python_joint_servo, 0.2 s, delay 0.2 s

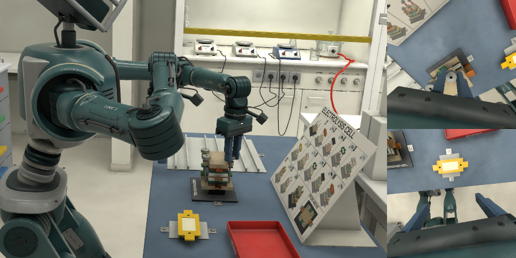R joints 94 61 -69 144 111 -103 86, 256 -202 216, -1 0 -100, 0 -100 0, 110. L joints 87 10 -86 77 -93 93 -167, 492 -7 126, 0 0 -100, -81 -58 0, 24. Torso joints 380. Base. Camera 128 -1343 619, 17 94 -29, 99 -16 5
right.servo_j([1.632, 1.061, -1.205, 2.510, 1.942, -1.792, 1.498])
right.gripper.move(0.110)
left.servo_j([1.524, 0.170, -1.506, 1.347, -1.626, 1.618, -2.915])
left.gripper.move(0.024)
torso.move(0.380)
base.move(0.000, 0.000, 0.000)

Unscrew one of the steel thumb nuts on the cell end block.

right.servo_j([1.632, 1.062, -1.205, 2.510, 1.942, -1.792, 1.496])
left.servo_j([1.517, 0.170, -1.495, 1.345, -1.635, 1.625, -2.110])
left.gripper.move(0.000)
